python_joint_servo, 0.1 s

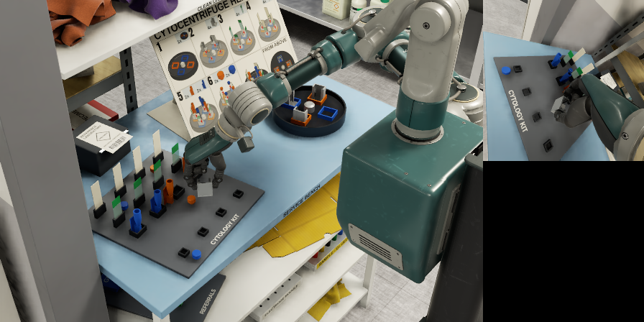R joints 87 35 -104 109 61 -45 38, 507 36 81, -1 0 -100, 67 75 -1, 16, tips 15 25 124, 16 68 125, 6 44 67, -10 40 59, -21 40 53. Torso joints 692. Base. Camera -343 834 1113, 52 -56 -64, -74 -68 0
arm.servo_j([1.527, 0.611, -1.808, 1.902, 1.066, -0.790, 0.666])
arm.gripper.move(0.016)
arm.move_thumb(0.015, 0.025, 0.124)
arm.move_index(0.016, 0.068, 0.125)
arm.move_middle(0.006, 0.044, 0.067)
arm.move_ring(-0.010, 0.040, 0.059)
arm.move_little(-0.021, 0.040, 0.053)
torso.move(0.692)
base.move(0.000, 0.000, 0.000)

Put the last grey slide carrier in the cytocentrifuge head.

arm.servo_j([1.595, 0.759, -1.862, 1.925, 1.287, -0.707, 0.320])
arm.gripper.move(0.001)
arm.move_thumb(0.016, 0.035, 0.122)
arm.move_index(0.017, 0.058, 0.123)
arm.move_middle(0.006, 0.044, 0.064)
arm.move_ring(-0.010, 0.041, 0.057)
arm.move_little(-0.021, 0.040, 0.052)
torso.move(0.690)
